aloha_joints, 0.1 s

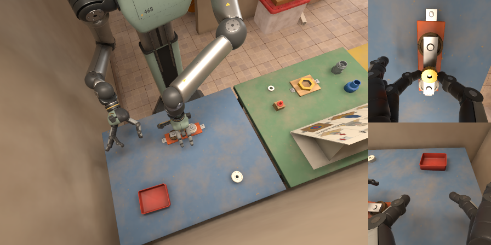R joints -34 3 33 135 -42 -38 123, 423 -363 147, 82 -2 -57, -3 -100 0, 72, tips 0 -46 145, 23 100 131, 0 44 146, -23 100 131. L joints 75 -12 -99 65 -78 -10 157, 460 -135 72, 0 0 -100, -98 18 0, 25, tips 0 22 144, 23 -79 145, 0 -21 146, -23 -87 141. Torso joints 858. Base. Camera 799 -196 903, -40 9 -91, 45 88 -11
[1.316, -0.209, -1.733, 1.137, -1.367, -0.180, 2.734, 0.20, 0.000, 0.022, 0.144, 0.023, -0.079, 0.145, 0.000, -0.021, 0.146, -0.023, -0.087, 0.141, -0.594, 0.057, 0.573, 2.364, -0.726, -0.658, 2.139, 0.57, 0.000, -0.046, 0.145, 0.023, 0.100, 0.131, 0.000, 0.044, 0.146, -0.023, 0.100, 0.131, 0.858, 0.000, 0.000, 0.000]

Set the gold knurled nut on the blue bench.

[1.318, -0.208, -1.732, 1.141, -1.369, -0.180, 2.733, 0.08, 0.000, 0.012, 0.141, 0.023, -0.079, 0.145, 0.000, -0.003, 0.140, -0.023, -0.089, 0.140, -0.594, 0.057, 0.573, 2.364, -0.726, -0.658, 2.138, 0.57, 0.000, -0.045, 0.145, 0.023, 0.104, 0.128, 0.000, 0.044, 0.146, -0.023, 0.104, 0.128, 0.858, 0.000, 0.000, 0.000]
